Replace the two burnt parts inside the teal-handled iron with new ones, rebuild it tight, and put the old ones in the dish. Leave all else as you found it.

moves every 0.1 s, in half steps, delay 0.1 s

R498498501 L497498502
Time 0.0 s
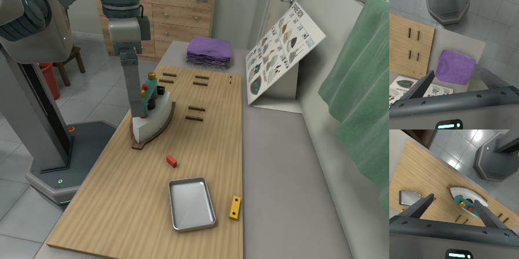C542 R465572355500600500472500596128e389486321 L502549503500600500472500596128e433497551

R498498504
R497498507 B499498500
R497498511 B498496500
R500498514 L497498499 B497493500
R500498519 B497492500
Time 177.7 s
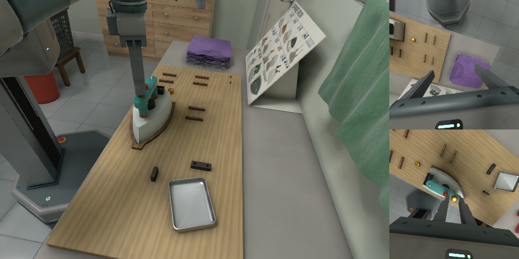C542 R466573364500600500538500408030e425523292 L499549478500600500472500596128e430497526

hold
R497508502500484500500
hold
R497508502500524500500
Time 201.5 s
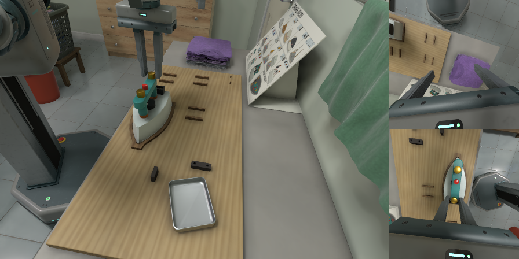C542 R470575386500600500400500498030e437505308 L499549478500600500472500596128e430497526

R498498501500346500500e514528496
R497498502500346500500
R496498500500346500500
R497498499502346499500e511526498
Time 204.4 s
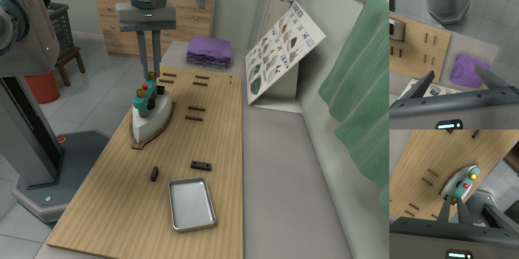C542 R470575386500600500401500487020e435502309 L499549478500600500472500596128e430497526

R497498502500654500500
R497498502500654500500
R497498502500654500500e490468514
R497498502500654500500
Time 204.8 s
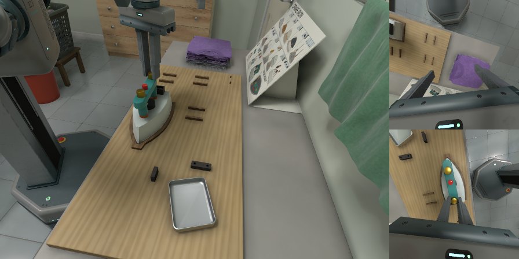C542 R470575386500600500424500565020e433497310 L499549478500600500472500596128e430497526

R498498501500654500500
R498498501500652500500e487460520
R498498501500648500500e490466518
R498498501500646500500e492472517
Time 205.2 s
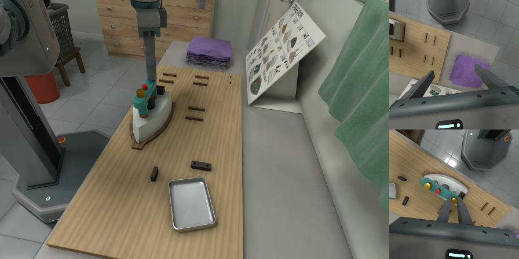C542 R470575386500600500496500600020e430491312 L499549478500600500472500596128e430497526

R498498501500646500500
R498498501500650500500e487462525
R498498501500652500500
R498498501500654500500
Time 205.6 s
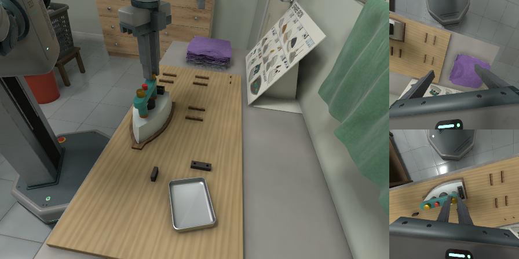C542 R470575386500600500569500572020e428485315 L499549478500600500472500596128e430497526

R498498501500654500500e479442541
R498498501500636500500
R498498501500594500500
hold
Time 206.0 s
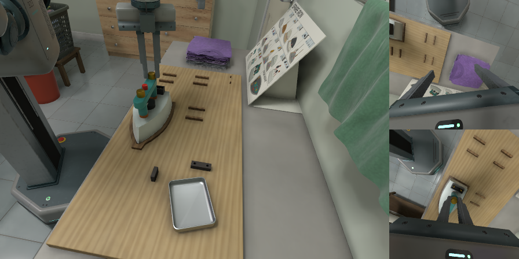C542 R470575386500600501600500506020e424477321 L499549478500600500472500596128e430497526

hold
hold
hold
R498498501497500499510
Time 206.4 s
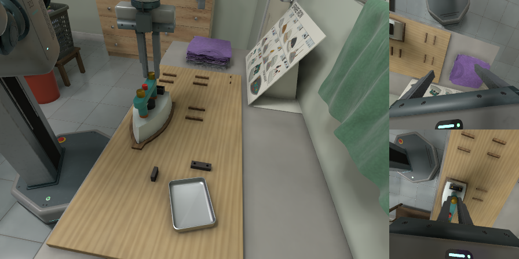C542 R470575386500600501600500498020e424476322 L499549478500600500472500596128e430497526

hold
R497498502500498500500
R497498502500462500500
R496498500500418500500
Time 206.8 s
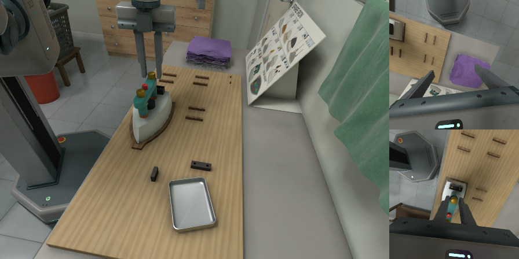C542 R470575386500600500600500501030e424476322 L499549478500600500472500596128e430497526

R497498499500376500500e529556463
R498498501500356500500
R498498501500350500500
R498498501500348500500e529558470
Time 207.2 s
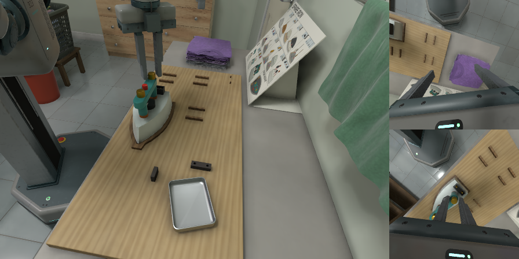C542 R470576386500600500576500566030e428484316 L499549478500600500472500596128e430497526

R497498502500346500500
R497498502500346500500
R498498501500346500500e524548482
R498498501500346500500
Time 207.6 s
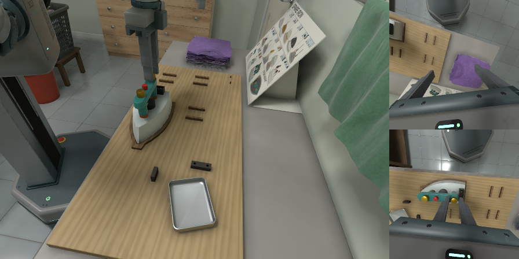C542 R470575386500600500502500600030e431492312 L499549478500600500472500596128e430497526

R498498501500346500500
R498498501500346500500e521540489
R496498500500346500500
R497498502500346500500
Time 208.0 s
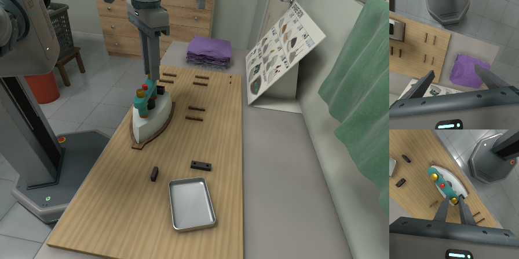C542 R470575386500600500427500569030e434498310 L499549478500600500472500596128e430497526

R497498502500346500500e517532494
R498498501499346498500
R498498501499346498500
R498498501500346500500e516530495
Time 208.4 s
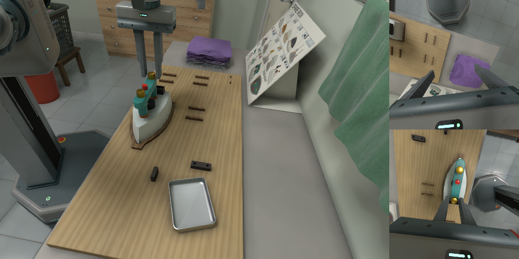C542 R470575386500600500400500492030e436503308 L499549478500600500472500596128e430497526

R497498502500346500500
R497498502500346500500
R498498501500346500500e514528496
R498498501500346500500
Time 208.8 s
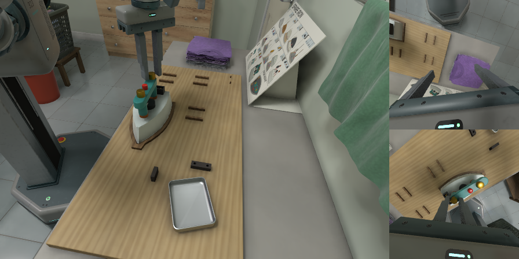C542 R470576386500600500439500421030e438507308 L499549478500600500472500596128e430497526

R498496501500346500500
R498498501500346500500e512524497
R497498502500346500500
R496498500500350500500
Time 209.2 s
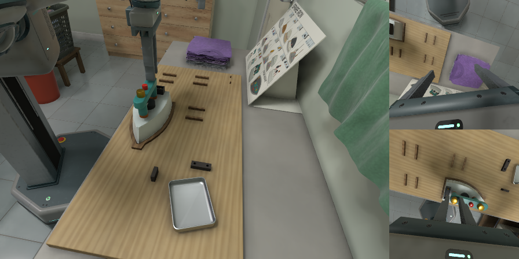C542 R470575386500600500518500402030e439510307 L499549478500600500472500596128e430497526

R497498502500384500500
R498498501500430500500
R498498501
R498498501500490500470
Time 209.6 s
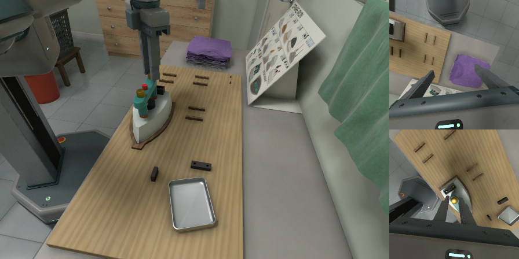C542 R470575386500600500563500423030e440512307 L499549478500600500472500596128e430497526

hold
hold
hold
R497498502500504500500e504508500
R497498502500538500500e503504501
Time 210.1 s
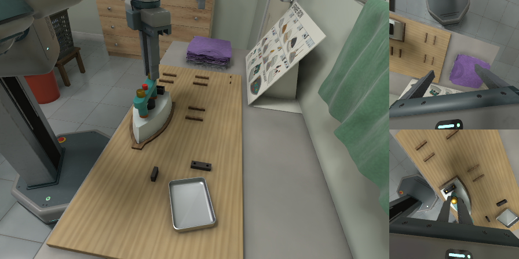C542 R470575386500600500564500423020e440512307 L499549478500600500472500596128e430497526

R497498502500584500500
R497498502500622500500
R497498502500644500500e494484501
R497498502500650500500
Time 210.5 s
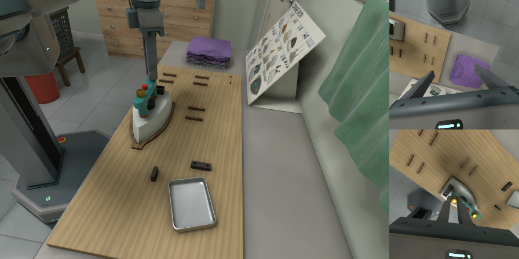C542 R470575386500600500517500401020e439510307 L499549478500600500472500596128e430497526

R497498502500654500500
R497498502500654500500e493480504
R497498502500654500500
R497498502500654500500e494480506
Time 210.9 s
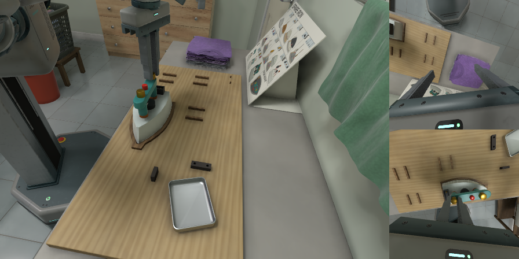C542 R470576386500600500438500421020e438507307 L499549478500600500472500596128e430497526

R497498502500654500500
R497498502500654500500e493476507
R497498502500654500500
R497498502500654500500e492474510
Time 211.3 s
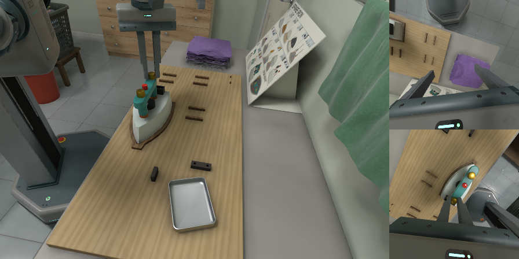C542 R470576386500600500400500493020e436503308 L499549478500600500472500596128e430497526

R497498502500654500500
R498498504500654500500e491472512
R498498504500654500500
R498498504500654500500e491468515
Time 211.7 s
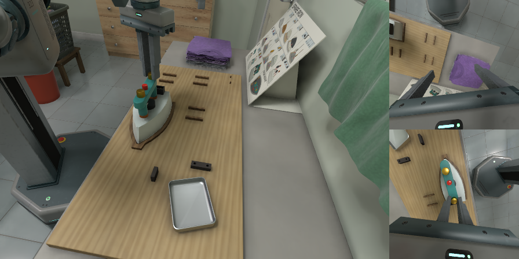C542 R470576386500600500428500569020e434498309 L499549478500600500472500596128e430497526

R499498503500654500500
R498498501500654500500
R498498501500654500500e487460520
R498498501500654500500
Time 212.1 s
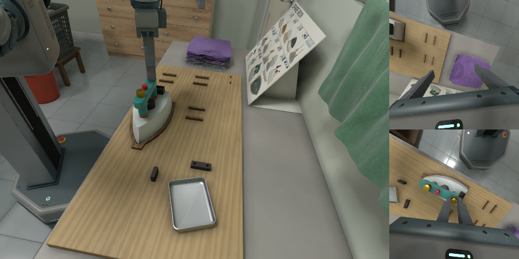C542 R470576386500600500513500599020e431492312 L499549478500600500472500596128e430497526

R498498501500654500500
R498498501500654500500e485452528
R498498501500654500500
R498498501500654500500
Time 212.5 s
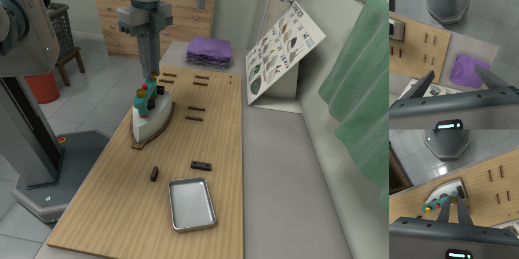C542 R470576386500600500576500565020e428485316 L499549478500600500472500596128e430497526

R498498501500652500500e479444541
R498498501500618500500
hold
hold
